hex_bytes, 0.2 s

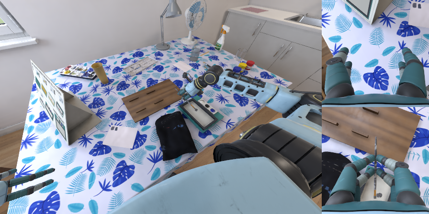R 127 466 456, -44 85 30, 56 0 83, 0, tips 19 -7 130, 19 9 130, -19 8 130, -19 -9 131. L -455 444 36, -1 86 50, 100 0 2, 112, tips 19 66 131, 19 -66 131, -19 -66 131, -19 66 131. Base. Head -26 52. Camera 566, 0 79 61, 100 0 0

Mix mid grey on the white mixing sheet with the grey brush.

8007FA7FD800800800FFF800800800800800800800800800800800800800800800800800800000800800800800800800800800800800800800800800800800800
